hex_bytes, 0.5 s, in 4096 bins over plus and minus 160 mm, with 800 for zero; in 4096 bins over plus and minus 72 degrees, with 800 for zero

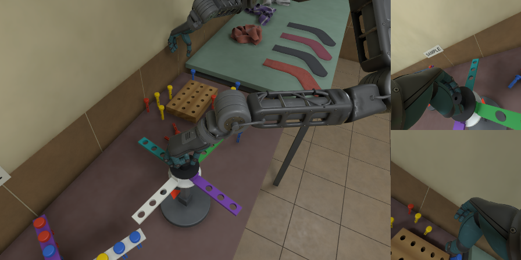R -56 549 962, 0 100 0, -88 0 48, 60, tips 15 9 124, 21 84 125, 4 84 125, -12 85 122. L -21 550 385, 1 100 -1, 100 -1 5, 26, tips 15 -26 124, 24 -66 126, 6 -67 125, -10 -42 56. Base. Camera 797, 1 74 67, 100 -2 0

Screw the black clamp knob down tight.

80080080080080080060C8008008008008008008008008008008008007F37F98007F97F7DA2E39800800800800800800800800800800800800800800800
